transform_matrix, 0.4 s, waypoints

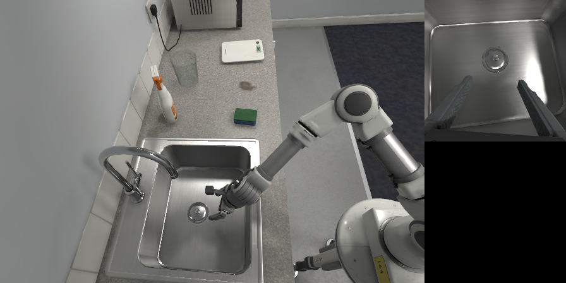R 585 -106 895, 46 -9 -88, -18 -98 0, 80. Camera 489 166 1757, 12 -53 -84, -99 -8 -10
matrix: 0.868 -0.183 0.461 0.585 -0.161 -0.983 -0.087 -0.106 0.470 0.002 -0.883 0.895; gripper: 0.080

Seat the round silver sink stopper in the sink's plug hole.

done
